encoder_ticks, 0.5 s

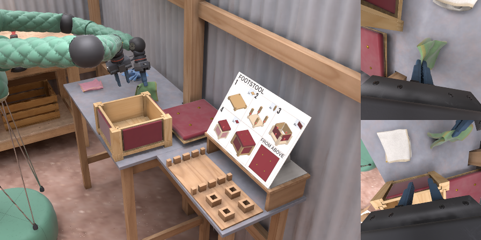R joints 112 55 -123 123 83 -67 -22, 678 -262 211, 17 0 -98, 98 0 17, 36. L joints 75 17 -86 81 -93 67 61, 839 -159 115, -1 -40 -92, 1 92 -40, 3. Torso joints 724. Base. Camera 43 -1941 1103, 42 74 -53, 87 -49 1
3323,2677,652,3449,2988,1286,1795,36,2904,2236,1074,2974,986,2809,2747,3,724,0,0,2048

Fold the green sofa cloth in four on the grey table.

3323,2676,652,3448,2988,1286,1795,36,2851,2240,1128,2988,1012,2712,2711,5,724,0,0,2048
